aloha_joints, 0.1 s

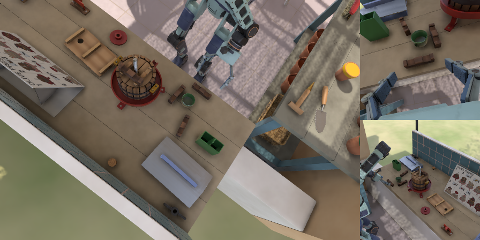R joints -7 60 49 135 53 -71 146, 400 276 71, 65 6 -76, 10 -100 0, 132. Torso joints 392. Base. Camera 944 369 1019, -29 -6 -96, -67 73 16
[-0.127, 1.039, 0.859, 2.355, 0.930, -1.243, 2.554, 0.96, 0.392, 0.000, 0.000, 0.000]

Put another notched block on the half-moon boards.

[-0.122, 1.039, 0.858, 2.354, 0.923, -1.236, 2.551, 0.96, 0.392, 0.000, 0.000, 0.000]
